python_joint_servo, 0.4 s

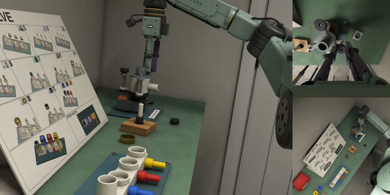R joints 87 109 -72 79 -74 110 -2, 609 -383 142, 0 0 -100, -1 -100 0, 24. Torso joints 562. Base. Camera 409 593 261, 19 -96 -21, -97 -22 10
arm.servo_j([1.522, 1.894, -1.262, 1.381, -1.294, 1.923, -0.028])
arm.gripper.move(0.024)
torso.move(0.562)
base.move(0.000, 0.000, 0.000)

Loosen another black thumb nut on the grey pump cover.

arm.servo_j([1.526, 1.911, -1.281, 1.382, -1.276, 1.904, -0.937])
arm.gripper.move(0.021)
